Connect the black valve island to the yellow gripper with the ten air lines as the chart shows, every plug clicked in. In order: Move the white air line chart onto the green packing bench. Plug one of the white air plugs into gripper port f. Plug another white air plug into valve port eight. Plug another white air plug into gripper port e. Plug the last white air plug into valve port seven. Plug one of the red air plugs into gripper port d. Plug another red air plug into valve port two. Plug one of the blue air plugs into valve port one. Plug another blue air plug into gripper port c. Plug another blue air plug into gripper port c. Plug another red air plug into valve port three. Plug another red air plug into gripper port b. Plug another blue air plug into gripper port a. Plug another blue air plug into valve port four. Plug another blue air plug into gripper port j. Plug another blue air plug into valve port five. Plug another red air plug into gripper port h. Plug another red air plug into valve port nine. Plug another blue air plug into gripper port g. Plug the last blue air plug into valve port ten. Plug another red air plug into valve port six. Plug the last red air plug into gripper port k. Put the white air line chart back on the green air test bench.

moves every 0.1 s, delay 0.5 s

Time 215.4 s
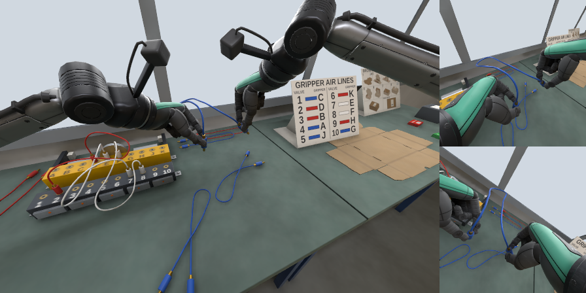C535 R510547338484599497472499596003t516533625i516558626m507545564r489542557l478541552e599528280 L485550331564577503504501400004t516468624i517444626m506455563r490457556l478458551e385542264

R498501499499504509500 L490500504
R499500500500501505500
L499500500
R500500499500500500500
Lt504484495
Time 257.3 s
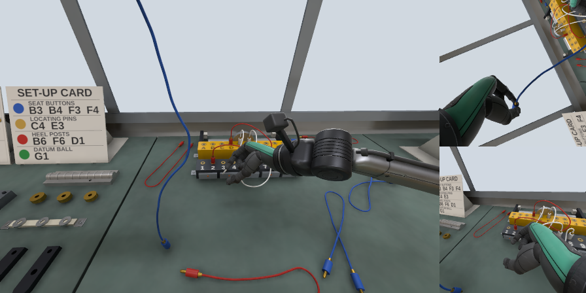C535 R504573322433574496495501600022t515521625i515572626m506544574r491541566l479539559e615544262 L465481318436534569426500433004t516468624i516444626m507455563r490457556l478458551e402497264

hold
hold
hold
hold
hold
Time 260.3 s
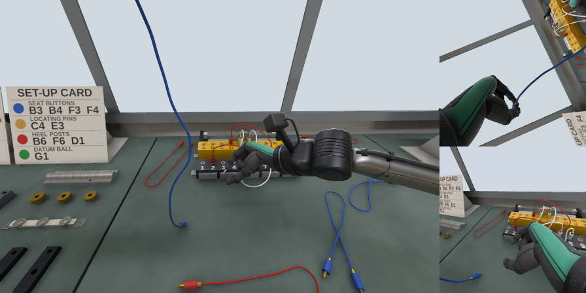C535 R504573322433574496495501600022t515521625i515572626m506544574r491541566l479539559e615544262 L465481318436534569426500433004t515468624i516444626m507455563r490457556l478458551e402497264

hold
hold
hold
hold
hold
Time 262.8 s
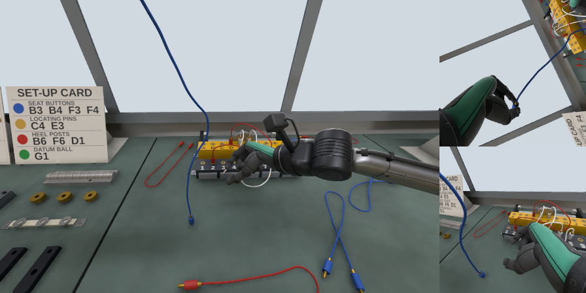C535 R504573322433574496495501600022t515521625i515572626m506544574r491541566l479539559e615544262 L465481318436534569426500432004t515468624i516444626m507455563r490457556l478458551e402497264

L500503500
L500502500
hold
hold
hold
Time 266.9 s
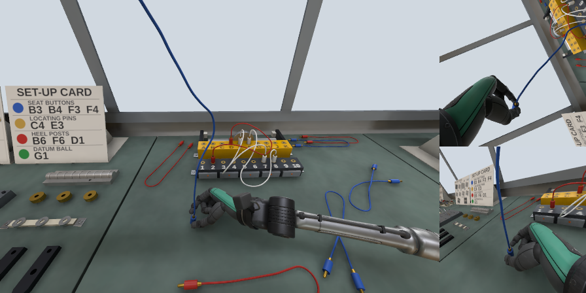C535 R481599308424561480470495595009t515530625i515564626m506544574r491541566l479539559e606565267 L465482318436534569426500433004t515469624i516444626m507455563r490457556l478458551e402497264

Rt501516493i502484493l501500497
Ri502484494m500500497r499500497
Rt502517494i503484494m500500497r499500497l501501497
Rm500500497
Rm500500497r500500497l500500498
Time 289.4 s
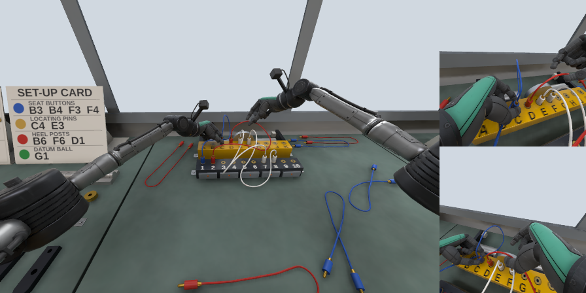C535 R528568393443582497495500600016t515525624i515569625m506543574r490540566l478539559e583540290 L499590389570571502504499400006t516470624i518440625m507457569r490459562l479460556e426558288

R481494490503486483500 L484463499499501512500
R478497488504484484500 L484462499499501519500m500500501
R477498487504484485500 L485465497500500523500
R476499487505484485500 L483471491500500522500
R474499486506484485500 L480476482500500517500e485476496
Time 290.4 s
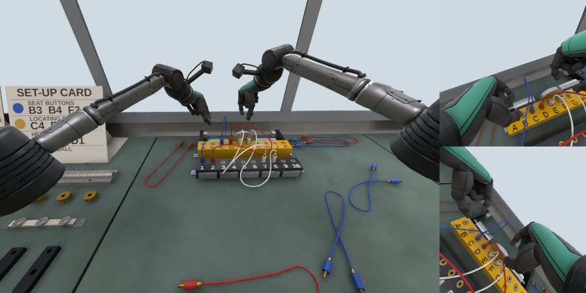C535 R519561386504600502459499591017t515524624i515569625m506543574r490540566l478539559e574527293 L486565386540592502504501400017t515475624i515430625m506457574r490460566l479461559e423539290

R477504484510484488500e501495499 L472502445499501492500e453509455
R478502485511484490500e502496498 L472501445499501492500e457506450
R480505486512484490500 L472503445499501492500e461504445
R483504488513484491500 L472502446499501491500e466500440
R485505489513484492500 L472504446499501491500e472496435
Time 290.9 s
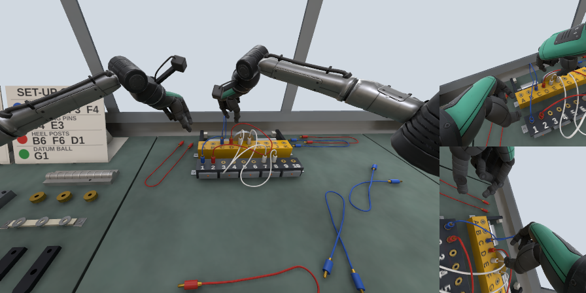C535 R506562378525594522434500575017t515524624i515569625m506543574r490540566l478539559e573525293 L472561362542591503504501400017t515475624i515430625m506457574r490460566l479461559e398538277

R488505491512485493500 L473504449500501491500
R491505492512486493500 L476505453500501490500
R495505494509489495500 L482504465499500491500
R497503497506493498500 L488503478499500493500
R499502500 L494502490
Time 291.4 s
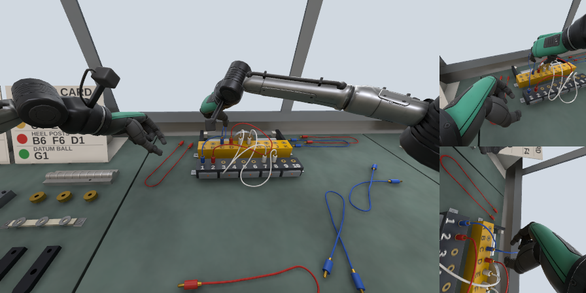C535 R495564372530579554413500549017t515524624i515569625m506543574r490540566l478539559e575523292 L455563330556583503504501400017t515475624i515430625m506457574r490460566l479461559e373540242

R500501501500499500500
R500500500
hold
B500501500
B500508500
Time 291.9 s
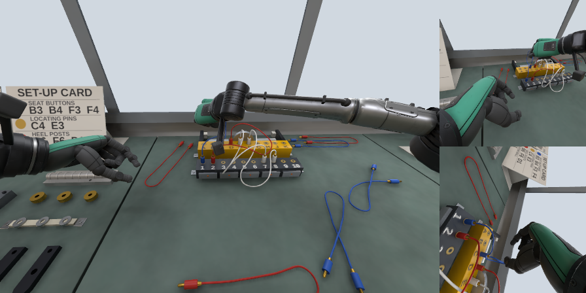C535 R492565370525568569406500534017t515524624i515569625m506543574r490540566l478539559e578525291 L447564314566575503505500400017t515475624i515430625m506457574r490460566l479461559e369536219

B500520500
B500533500
L494501499 B500543500
B500547500
B500544500
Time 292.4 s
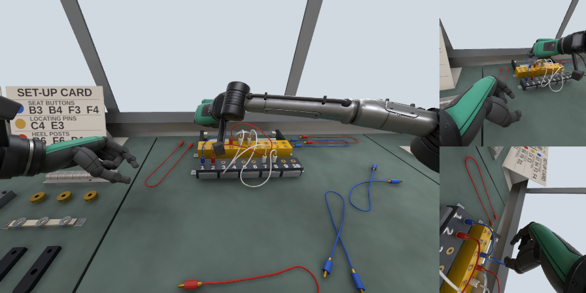C535 R492566370525568569406500534017t515524624i515569625m506543574r490540566l478539559e578525291 L447564314566575503504500400017t515475624i515430625m506457574r490460566l479461559e369536218

B501536500
B501525499
hold
hold
hold
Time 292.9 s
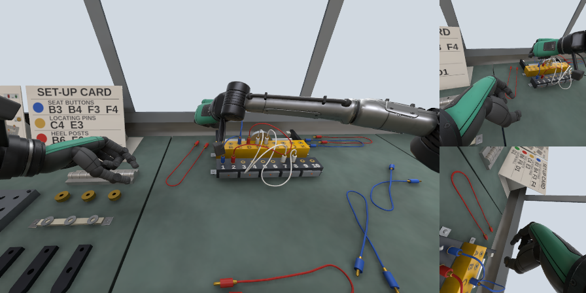C535 R492566370525568569406501534017t515524624i515569625m506543574r490540566l478539559e579525291 L447564314567574503504500400017t515475624i515430625m506457574r490460566l479461559e370536217

hold
hold
hold
hold
hold
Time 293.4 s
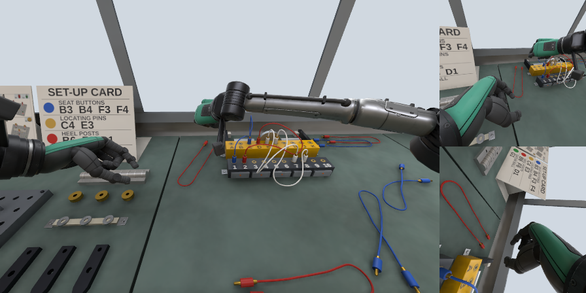C535 R492566370525568569406500534017t515524624i515569625m506543574r490540566l478539559e577525291 L447564314566575503504500400017t515475624i515430625m506457574r490460566l479461559e368536217

R501505506 L501505503
R500511515 L500511508
R499517528 L499516517
R500522539 L500518526
R500529545 L500519533
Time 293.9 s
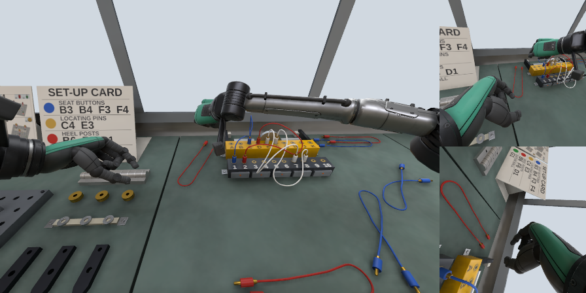C535 R492566370525568569406500534017t515524624i515569625m506543574r490540566l478539559e578525291 L447564314566575503504500400017t515475624i515430625m506457574r490460566l479461559e369536217

R500534544 L500519536500500500500
R500540536501501500500e470522506 L499522532
R500543526e474522503 L499525525500500500500
R500535514 L499521516
R500524507 L500515508501500500500
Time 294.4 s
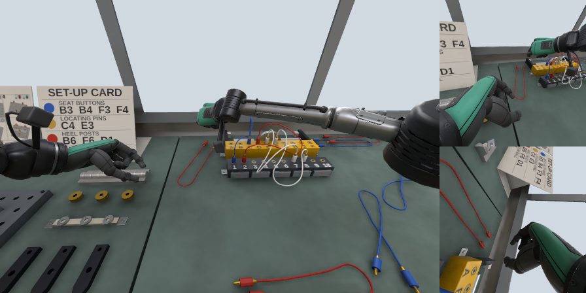C535 R492576386525568569406500534017t515524624i515569625m506543574r490540566l478539559e569532295 L447572325567575502504499400017t515475624i515430625m506457574r490460566l479461559e369540228

R500511502 L500507503
R501503500 L500502500
hold
R500500500
hold
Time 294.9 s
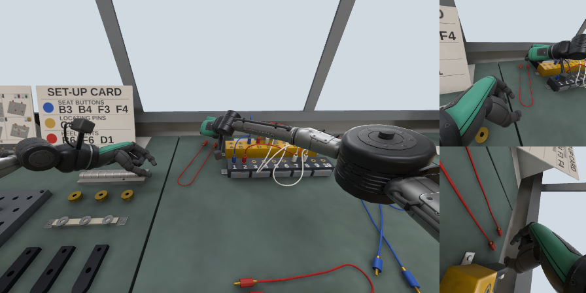C535 R492594398526568568406500535017t515524624i515569625m506543574r490540566l478539559e558541296 L447583336567575501503499400017t515475624i515430625m506457574r490460566l479461559e372545237

hold
hold
R499500500
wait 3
R500508499500498499500
R499517499500497499500
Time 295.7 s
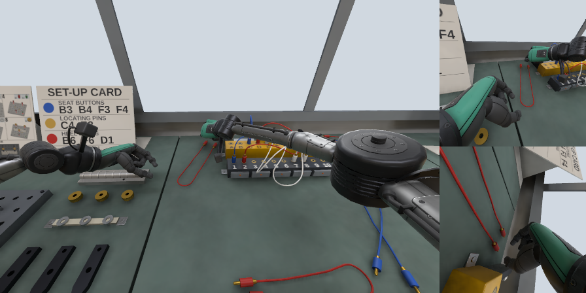C535 R492596399526568569406500535017t515524624i515569625m506543574r490540566l478539559e556543297 L447584336567575502503500400017t515475624i515430625m506457574r490460566l479461559e372546238

R499522499500497500500
R499520500501498500500
R500516500
R500511499
R500505500
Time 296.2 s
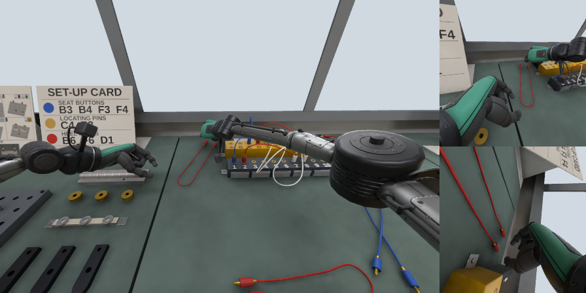C535 R491598399525568569406501533017t515524624i515569625m506543574r490540566l478539559e556545296 L447584336567575502503500400017t515475624i515430625m506457574r490460566l479461559e372546238

hold
hold
Ri500501500
Rt501503500i500498500
Rt500505500i500495500
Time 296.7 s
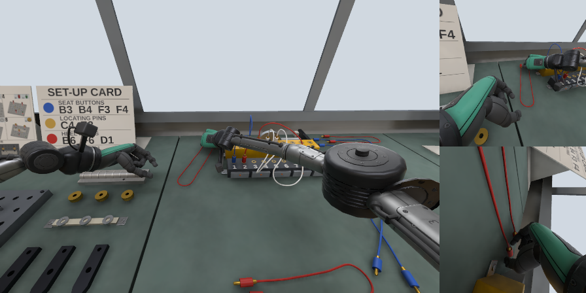C535 R491606398523567570405501531017t515524624i515569625m506543574r490540566l478539559e554549296 L447584336567575502503500400017t515475624i515430625m506457574r490460566l479461559e372545238

R500500500
Rt500505500i500494500
Rt501505500i501494500
Ri501494500
Rt500504500i501493500
Rt500504500i501493500
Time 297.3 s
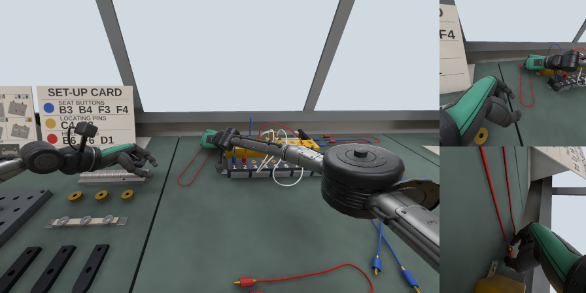C535 R491607399523567571405500531013t514527624i515567626m506543574r490540566l478539559e554549296 L447584336567575502503500400017t515475624i515430625m506457574r490460566l479461559e372546238

Rt500505500i501492499
R501501500t500505498i501492497m500500499
Rt501511496i502487495m500500497r500500497l501501498
Rt502516494i503483493
Rm500500497r500500497l501500497
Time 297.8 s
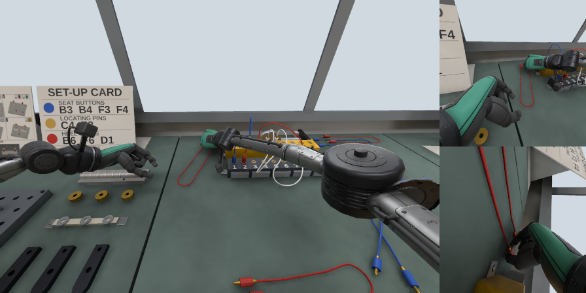C535 R491606399523567570405500531004t515533625i515560627m506543574r490540566l478539559e554549296 L447584336567575502503500400017t515475624i515430625m506457574r490460566l479461559e372546238

R501500499t502516495i503483494m500500497r500500497l500500498
R501494499m500500497l500500498
R500486498m500500497r500500497l500500498
R498473494501500500500t501512496i502488496m500500497r500500497l500501498
R496464488502500499500t501508498i501492498m500500497l500501498e516479501
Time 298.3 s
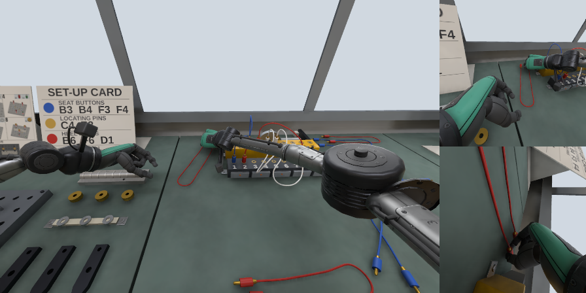C535 R491606399523567570405500531002t515534624i516558626m506544571r490540563l479540557e554549296 L447584336567575502503500400017t515475624i515430625m506457574r490460566l479461559e372546238

R494459481503500499500m500500497r500501498l500501498e519476500
R492459476504500498500t501509498i501491497m500500497r500501498l500501498e519478498
R491459473505500498500t501511497i501489496e518481497
R491459472505501498500t501513496i502488496m500501498r500501498e514481497
R491459473505501498500t502515495i502487495l500500499e511481497
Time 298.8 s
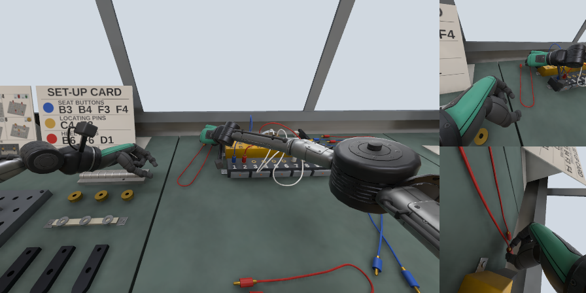C535 R490599396523566571405500531002t515534624i516558626m506544567r490540559l479540554e557546296 L447584336567575502503500400017t515475624i515430625m506457574r490460566l479461559e372545238

R491459473505500498500t502516495i503486495r500501499e508480497
R490459473505500498500t502517494i503484494r499501499e507481496
R491458473505500498500e504479496
R491458473505500498500e502479496
R491458474505501498500t502516495r500501500e499479496
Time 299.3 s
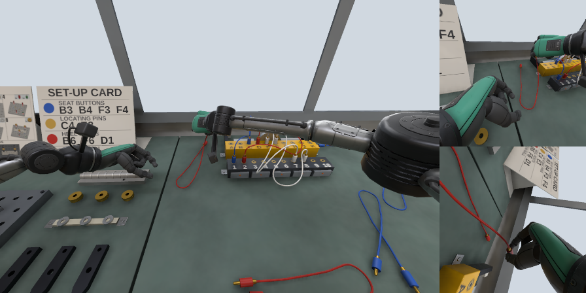C535 R486574382526558577405501532003t515534624i516558626m506545564r490542557l478542552e568533295 L447584336567575502503500400017t515475624i515430625m506457574r490460566l479461559e372546238

R491458475505501498500e498478495 L500501500
R491458475505500498500
R491457474504500498500t502514496i502486495 L500501499
R492458474504500498500t502509497i501491497m500500499 L500502499
R492458477504500498500t501508498i500492498
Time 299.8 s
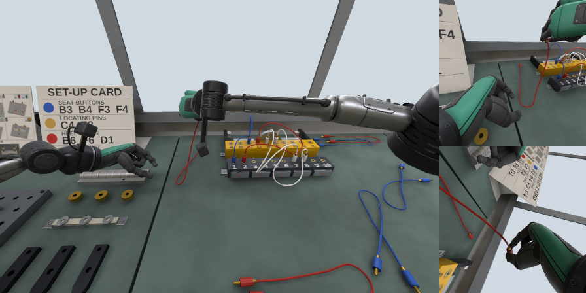C535 R481552368528549582405501532002t515534624i516558626m506545563r489543556l478542551e570522293 L447584336567575502503500400017t515475624i515430625m506457574r490460566l479461559e372545238

R493459480504500499500m500500501r500500501e494478492 L499501500
R495458483504501499500i501492497l501500501e493477491 L499501500
R495458485503501499500r500499501e493479491 L500501500
R495458487502500499500 L500501500
R496459488502500499500 L500502500
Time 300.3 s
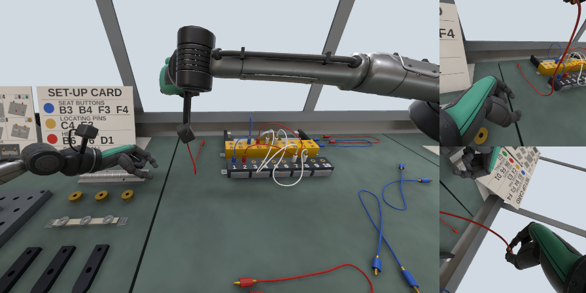C535 R477531356529542586405501531003t516534624i516558626m506545563r490543556l478542551e569513290 L447585336567575502503500400017t515475624i515430625m506457574r490460566l479461559e372546238

R497463491502500499500 L500501500
R498468493 L500501499
R499472496501500500500 L500501499
R500475498 L500501500
R500477499e495490494 L500501500
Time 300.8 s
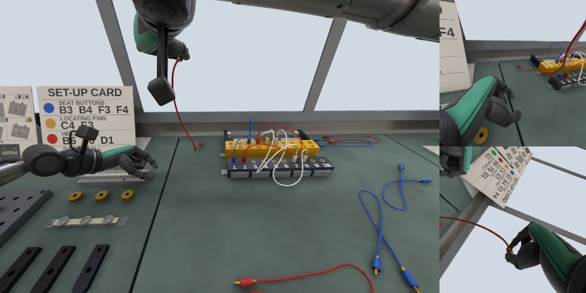C535 R474507347530536588405502532003t516533625i516559626m506545564r490542557l478541552e565501285 L447586336567574502503500400017t515475624i515430625m506457574r490460566l479461559e372546238

R500478500 L500502500
R500477500
R500478500 L499501500
R500478500 L499501500
R500480500 L500501499500499499500
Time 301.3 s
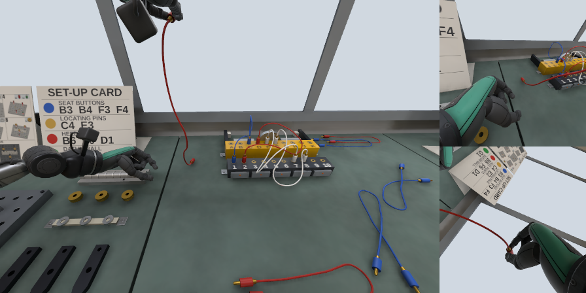C535 R474493345531534589405502532003t516533625i516559626m506545564r490542557l478541552e562497283 L446587336567575502503500400017t515475624i515430625m506457574r490460566l479461559e372546238

R500485499 L500501499
R501491499 L500501500500500500500
R501495500
hold
hold
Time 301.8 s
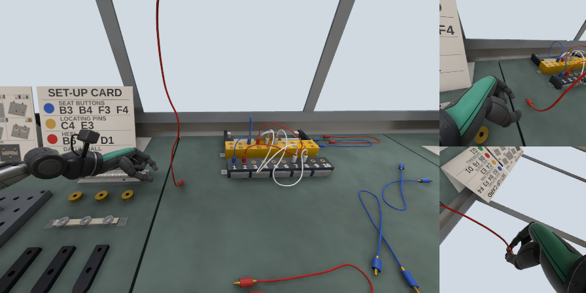C535 R473482346531534589405502532003t516533625i516559626m506545564r490542557l478541552e559493281 L446588336567574502503500400017t515475624i515430625m506457574r490460566l479461559e372546238

hold
L500499499
hold
hold
hold
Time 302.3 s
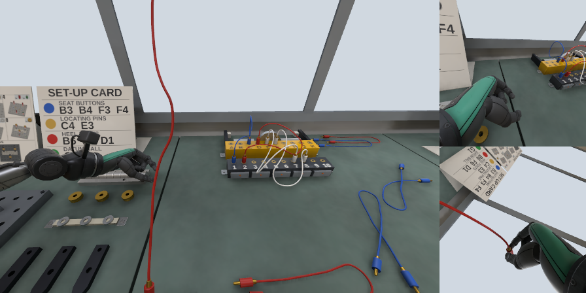C535 R474478346531534589405502532003t516533625i516559626m506545564r490542557l478541552e557492280 L446588336567574502504500400017t515475624i515430625m506457574r490460566l479461559e372546238

hold
hold
hold
hold
hold
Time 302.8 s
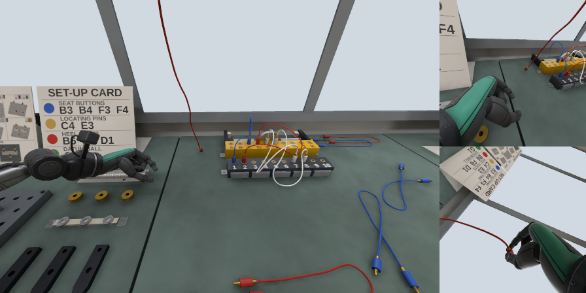C535 R474478346530534589405502532003t516533625i516559626m506545564r490542557l478541552e557492280 L446588336567574502504500400017t515475624i515430625m506457574r490460566l479461559e372546238

hold
hold
hold
hold
hold
